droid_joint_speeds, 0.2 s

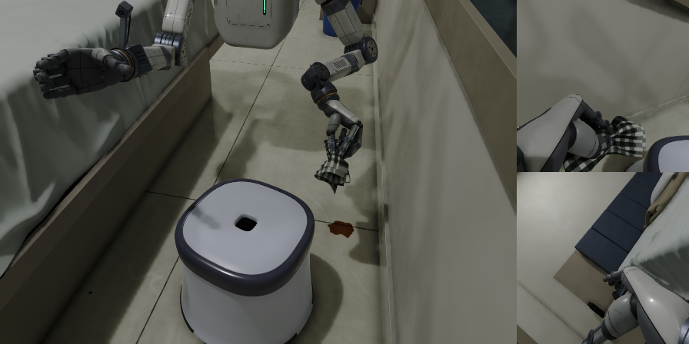R joints 46 0 -10 64 -59 -8 153, 720 -103 662, 75 63 21, 60 -78 19, 96, tips 15 -12 123, 21 106 124, 4 106 125, -13 107 122, -28 104 102. L joints -11 36 -15 121 154 75 -51, 433 315 365, 71 -5 -70, -15 -98 -9, 3, tips 15 -33 125, 25 -49 125, 1 -53 124, -10 -43 56, -22 -42 51. Torso joints 91. Camera 1184 274 901, -75 -17 -64, -22 97 1

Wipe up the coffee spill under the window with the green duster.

[0.00, 0.00, 0.00, 0.00, 0.00, 0.00, 0.00, 0.00, 0.000, 0.000, 0.000, 0.000, 0.000, 0.000, 0.000, 0.000, 0.000, 0.000, 0.000, 0.000, 0.000, 0.000, 0.000, 0.00, 0.00, 0.00, 0.00, 0.00, 0.00, 0.00, 1.00, 0.000, 0.000, 0.000, 0.000, 0.000, 0.000, 0.000, 0.000, 0.000, 0.000, 0.000, 0.000, 0.000, 0.000, 0.000, 0.000]
